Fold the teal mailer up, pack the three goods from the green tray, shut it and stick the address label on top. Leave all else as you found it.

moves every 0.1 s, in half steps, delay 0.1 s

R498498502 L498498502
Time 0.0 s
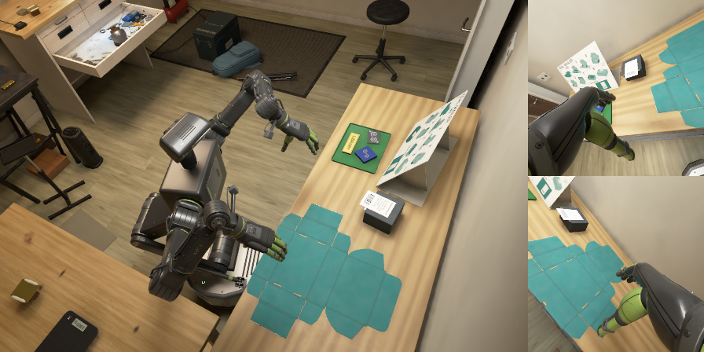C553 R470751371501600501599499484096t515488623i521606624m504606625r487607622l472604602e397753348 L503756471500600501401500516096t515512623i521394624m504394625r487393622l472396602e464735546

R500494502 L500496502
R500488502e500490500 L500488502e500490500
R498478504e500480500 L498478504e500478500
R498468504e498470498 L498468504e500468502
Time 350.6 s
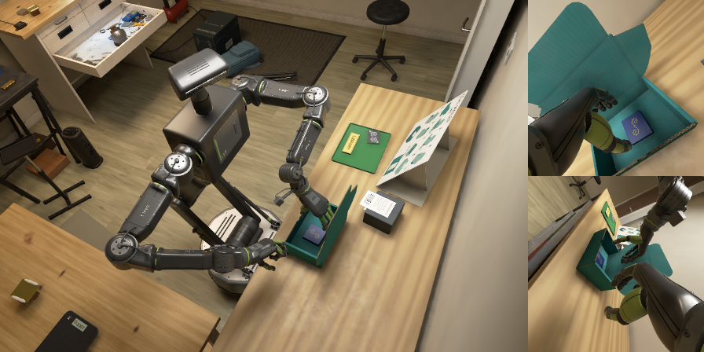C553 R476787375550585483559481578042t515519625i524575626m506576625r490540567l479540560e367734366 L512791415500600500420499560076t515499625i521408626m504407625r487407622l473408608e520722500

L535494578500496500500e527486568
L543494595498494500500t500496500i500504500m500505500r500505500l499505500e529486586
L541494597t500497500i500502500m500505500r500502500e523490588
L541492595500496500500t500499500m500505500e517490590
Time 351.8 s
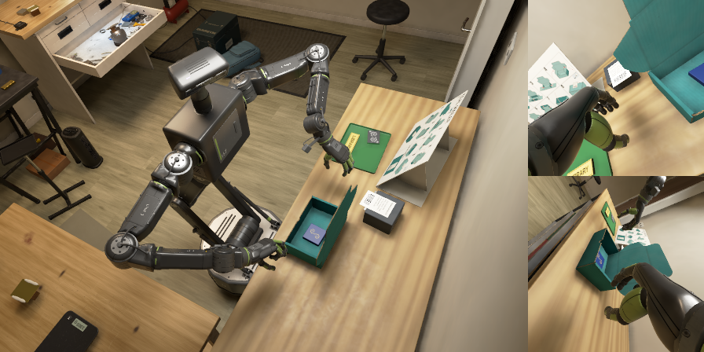C553 R476787375550585483559481578042t515519625i524575626m506576625r490540567l479540560e367733366 L539788473499600500414500552056t515488624i521417626m504417625r487416622l472415609e526719557

L539502595500496500500
L539508595500496500500
L539514595500496500500e453520577
L537520595e451518567
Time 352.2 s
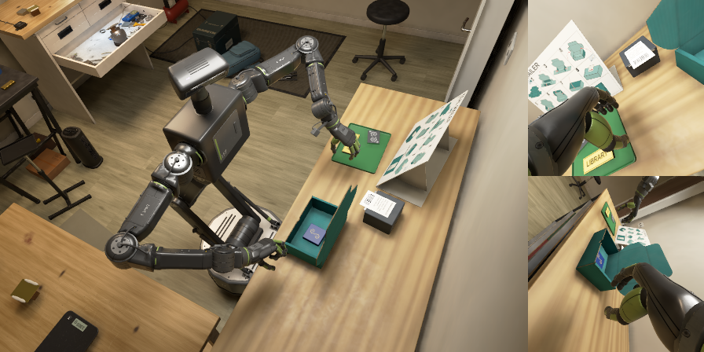C553 R476787375550585483559481578042t515519625i524575626m506576625r490540567l479540560e367734366 L548790493499600500413499550057t515489624i521417626m504417625r487416622l472415609e517723578

L535522594500498498500
L533522594
L533522592502498500500
L533522592
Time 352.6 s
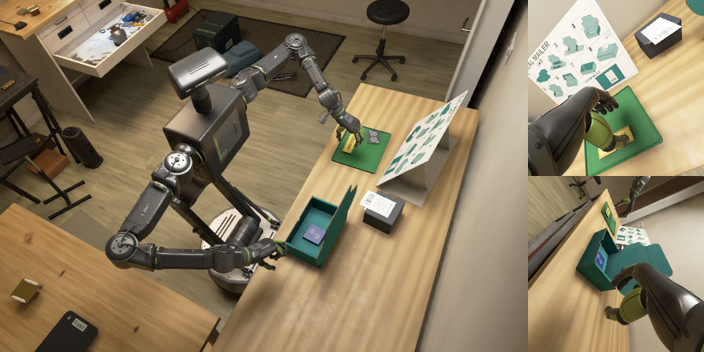C553 R476787376550585483559481578042t515519625i524575626m506576625r490540567l479540560e367734366 L557795516500600500412500548057t515489624i521417626m504417625r487416622l472415609e502729595

L531520586500498500500
L517512554
hold
hold
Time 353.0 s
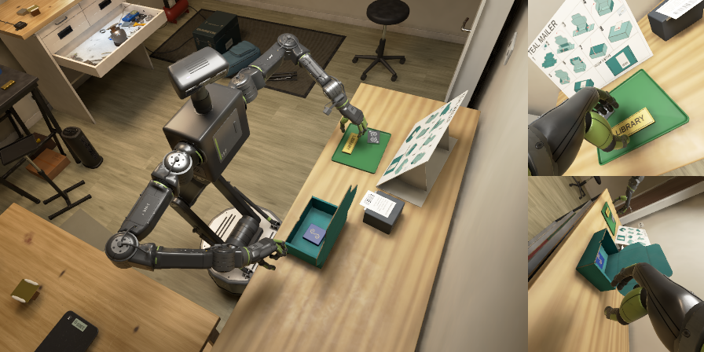C553 R476787376550585483559481578042t515519625i524575626m506576625r490540567l479540560e367734366 L561799529499600500412499547057t515489624i521417626m504417625r487416622l472415609e496732600

hold
L498498500
L500504502
L502530504
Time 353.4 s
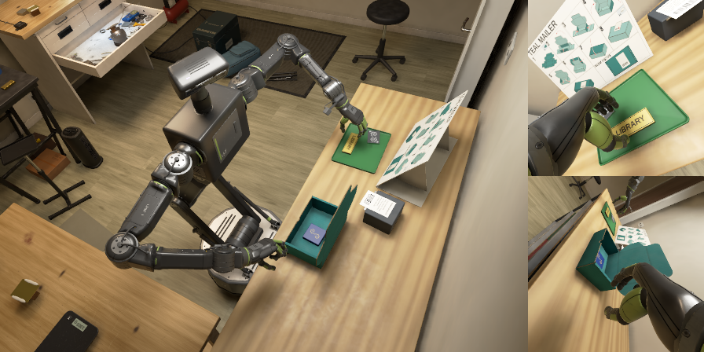C553 R476787376550585483559481578042t515519625i524575626m506576625r490540567l479540560e367734366 L561799528499600500412499547057t515489624i521417626m504417625r487416622l472415609e497732600

L506558504
L504574502
L500570500
L498542502
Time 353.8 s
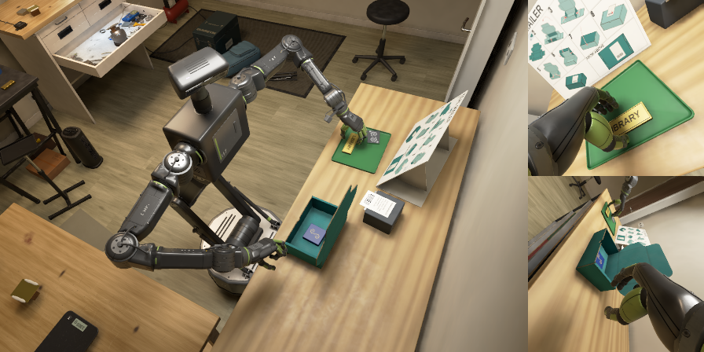C553 R476787376550585483559481578042t515519625i524575626m506576625r490540567l479540560e367734366 L562814529499600500412499548057t515489624i521417626m504417625r487416622l472415609e501733597

hold
hold
L498498500
hold
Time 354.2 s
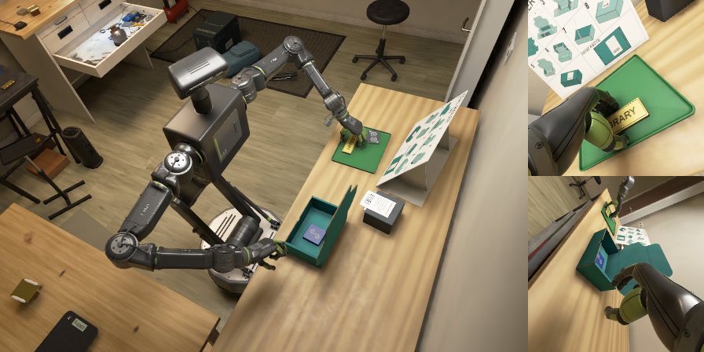C553 R476787376550585483559481578042t515519625i524575626m506576625r490540567l479540560e367734366 L562815529499600500412499547057t515489624i521417626m504417625r487416622l472415609e501733597

L500500500
L498504500
L498498500
hold
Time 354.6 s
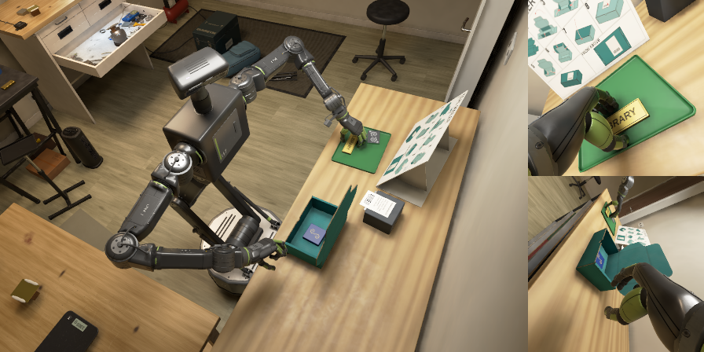C553 R476787376550585483559481578042t515519625i524575626m506576625r490540567l479540560e367734366 L562815529500600500412500547057t515489624i521417626m504418625r487416622l472415609e501733596

hold
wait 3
Lt500496500i500503500m500503500r500504500l500506500
Lt500494500i500504500m500505500r500505500l500507500
Li500504500r500505500l500507500
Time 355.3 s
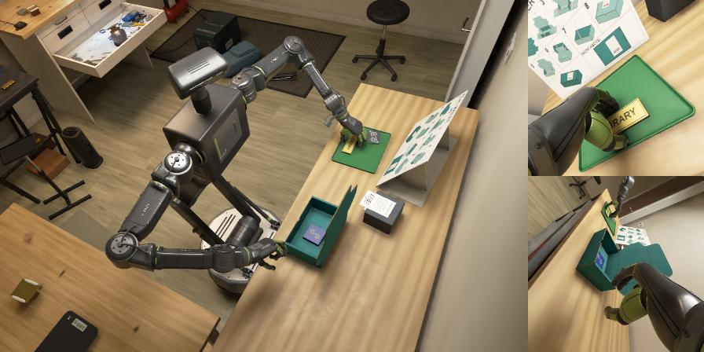C553 R476787376550585483559481578042t515519625i524575626m506576625r490540567l479540560e367734366 L562815529499600500412500547054t515487624i521418626m504419625r487418622l472418609e501733596

L498498502t500496500i500505500m500505500r500505500l500507500
Lt500496500i500505500m500505500r500505500l500506500
Lt500496500i500505500m500505500r500505500l500506500
Lt500496500i500506500m500505500r500505500l500506500
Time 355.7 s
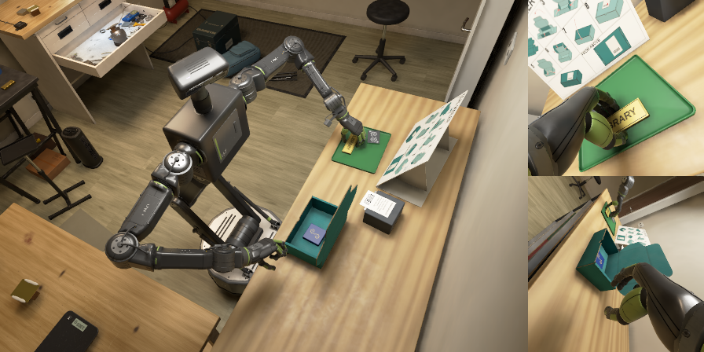C553 R476787376550585483559481578042t515519625i524575626m506576625r490540567l479540560e367734366 L562815529499600500412499548041t515481624i521424626m504426625r487425622l472428609e501733597

Lt500501500i500506500m499500500r500505500l500505500
Li500506500r500501500l500505500
Lt500494499i500503499m500502499r500501500l500500501
Lt501485498i500504499m501504499r501502499
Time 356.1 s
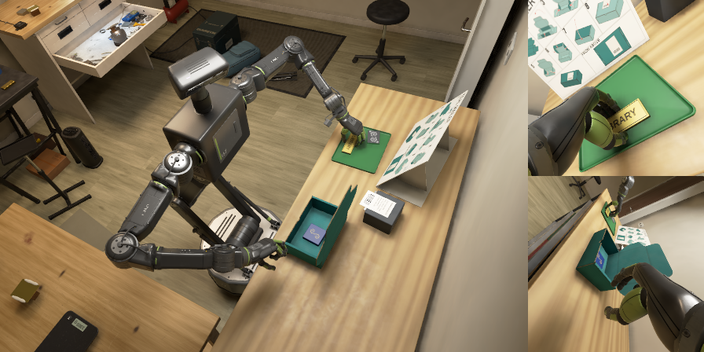C553 R476787376550585483559481578042t515519625i524575626m506576625r490540567l479540560e367734366 L562815529499600500412500547040t515483625i521429626m503427625r487428622l472433609e501733597

Lt501479496i500507498m501505499l500498500
Lt501481496i500509498
Li500510498m500506499l500501500
hold
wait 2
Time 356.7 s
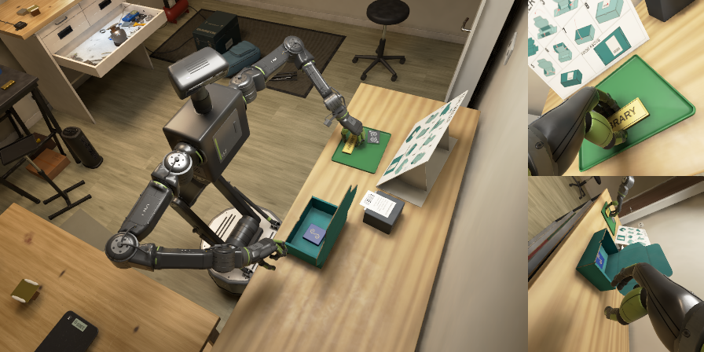C553 R476787376550585483559481578042t515519625i524575626m506576625r490540567l479540560e367734366 L562815529500600500412500547037t516480624i521428626m504428625r488428621l472432610e501733597

hold
hold
hold
L498498498
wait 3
L498488500
L498474500
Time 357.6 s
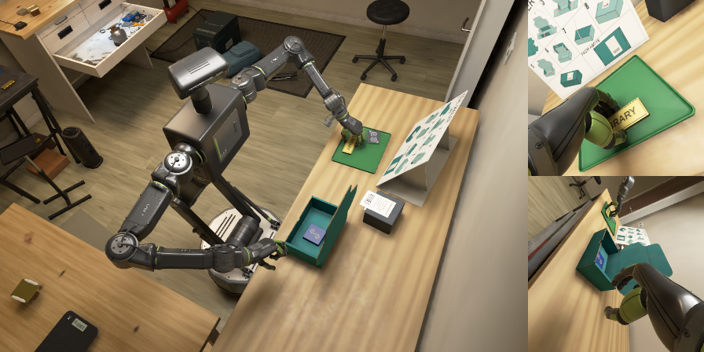C553 R476787376550585483559481578042t515519625i524575626m506576625r490540567l479540560e367734366 L562815529499600500412499547037t516480624i521428626m504428625r488428621l472432610e501733596

L498456500
L498444500
L498438498
L500444498500500498500
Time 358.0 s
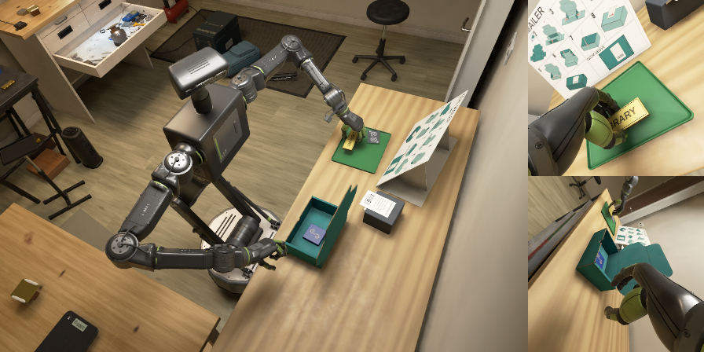C553 R476787376550585483559481578042t515519625i524575626m506576625r490540567l479540560e367734366 L562806528500600500412500547037t516480624i521428626m504428625r488428621l472432610e498732599

L500466498
L498488500
hold
hold
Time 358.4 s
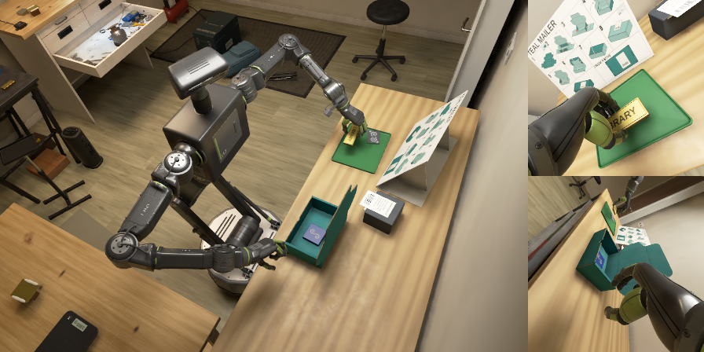C553 R476787376550585483559481578042t515519625i524575626m506576625r490540567l479540560e367734366 L562800528500600500412500547037t516480624i521428626m504428625r488428621l472432610e497732600

L483486460
L467476420
L461472403500502500500
L459472403e553476449
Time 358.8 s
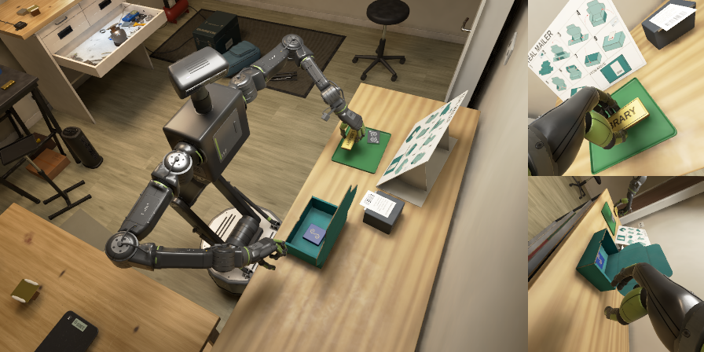C553 R476787376550585483559481578042t515519625i524575626m506576625r490540567l479540560e367734366 L557796514500600500412500548037t516480624i521428626m504428625r488428621l472432610e504730594

L459472405500502500500
L461472405500504500500
L461476407
L461478407
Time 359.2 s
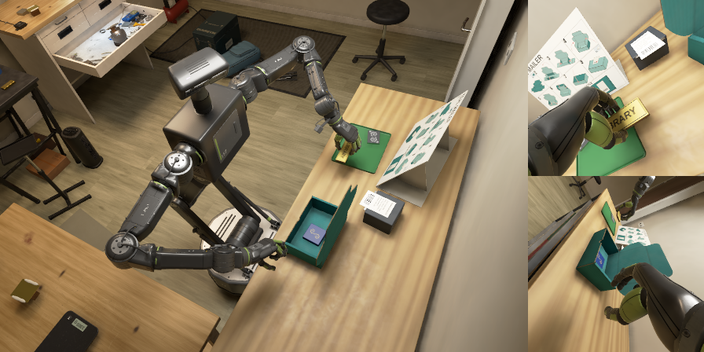C553 R476787375550585483559481578042t515519625i524575626m506576625r490540567l479540560e367734366 L548791493500600500413500549037t516480624i521428626m504428625r488428621l472432610e516725580

L459482405498502500500e547478413
L459488403
L461492403500502500500
L461498403
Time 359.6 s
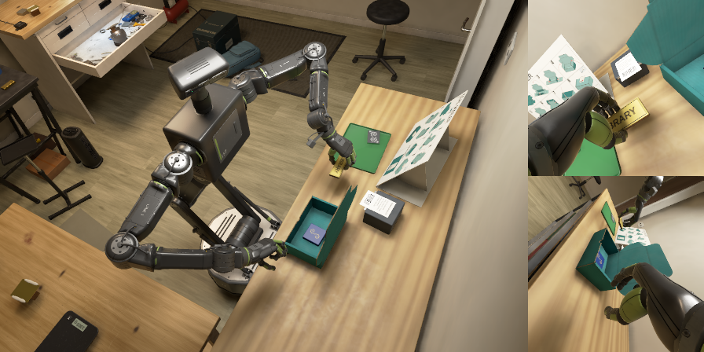C553 R476787375550585483559481578042t515519625i524575626m506576625r490540567l479540560e367734366 L540788471500600500414500550037t516480624i521428626m504428625r488428621l472432610e526722559

L461498405e523492394
L461498405498502500500e515494396
L461496407e505498392
L459498407e499500396
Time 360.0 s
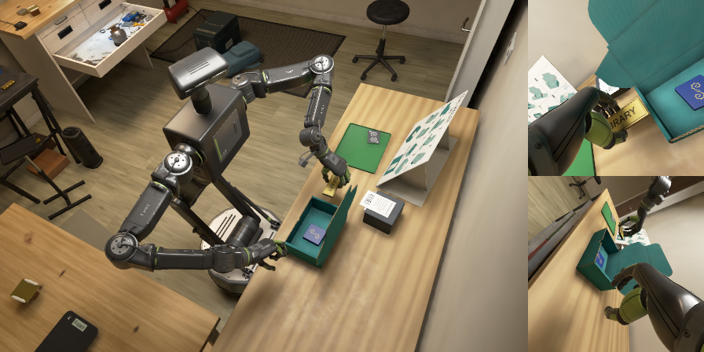C553 R476787375550585483559481578042t515519625i524575626m506576625r490540567l479540560e367734366 L531789450500600500414500551037t516480624i521428626m504428625r488428621l472432610e529721535

L455496409m500507498r499502500e491504394
L451496411e485502400
L449498413
L447502415
